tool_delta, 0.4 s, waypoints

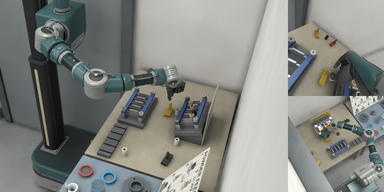R 188 1070 1343, 0 100 0, 40 0 92, 8, tips 15 29 124, 16 60 125, 6 44 74, -10 40 66, -21 39 59. Base. Camera 1170, 3 63 78, 100 -5 0

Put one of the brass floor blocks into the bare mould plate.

R499502524500499498503t500499501i500505501m500500500r500500500l500500500 B500500500
